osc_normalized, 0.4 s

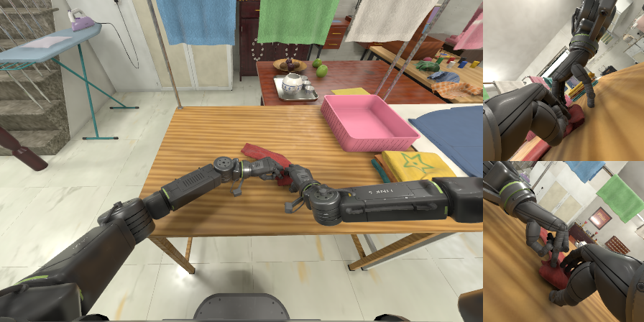R 487 -166 804, 40 6 -91, 90 13 41, 44, tips 12 11 104, 18 68 105, 3 68 105, -10 68 102, -23 69 92. L 505 -137 805, 6 -74 -67, -6 67 -74, 0, tips 17 -37 68, 15 -41 105, 5 -37 62, -9 -34 56, -19 -32 50. Base. Head 0 48. Camera 132 -1 1306, 67 0 -75, 0 -100 0

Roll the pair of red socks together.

[0.022, 0.003, -0.014, 0.013, -0.112, 0.023, 0.71, -0.001, 0.085, 0.001, 0.000, -0.097, 0.001, 0.000, -0.103, 0.003, 0.000, -0.101, 0.001, -0.001, -0.097, 0.001, 0.000, 0.024, 0.031, 0.002, -0.012, 0.000, 1.00, 0.000, 0.000, 0.000, 0.000, 0.000, 0.000, 0.000, 0.000, 0.000, 0.000, 0.000, 0.000, 0.000, 0.000, 0.000, 0.000, 0.000, 0.000, 0.000, 0.000]
